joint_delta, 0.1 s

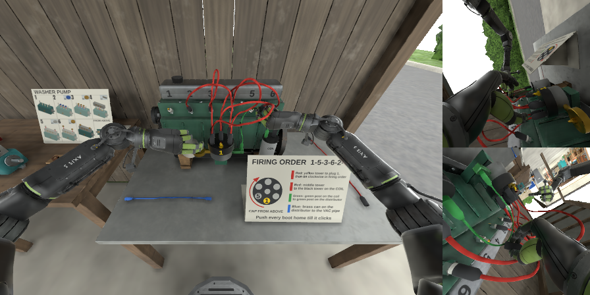R joints 55 47 -43 85 -47 39 8, 638 -165 409, 89 42 19, -37 89 -25, 12, tips 14 32 124, 25 57 125, 8 61 125, -10 43 56, -22 42 51. L joints 57 55 -52 102 -51 46 55, 516 106 341, 71 -58 -40, 59 80 -12, 68, tips 14 -5 124, 24 -88 125, 7 -89 125, -10 -40 64, -21 -39 58. Torso joints 401. Base. Head 0 41. Camera 106 0 678, 75 0 -66, 0 -100 0

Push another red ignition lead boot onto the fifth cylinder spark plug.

R532455475444484500510488t504530487i496485494m498485493r500500501l500500500 L494518502531502489511501t500500500i500500500m500500499r500500501l501500501 B500500500
